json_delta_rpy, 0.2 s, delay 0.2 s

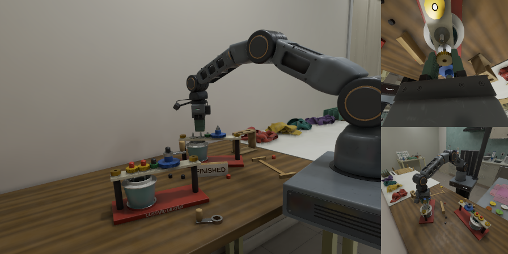R 656 -42 160, 0 0 -100, 62 -78 0, 30. Base. Camera -54 691 365, 71 -68 -19, -70 -71 -6

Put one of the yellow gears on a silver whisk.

{"arm": {"position": {"x": 0.3, "y": -0.9, "z": -4.8}, "rotation": {"roll": 0.0, "pitch": 0.2, "yaw": 0.2}, "grip": 0.26}}
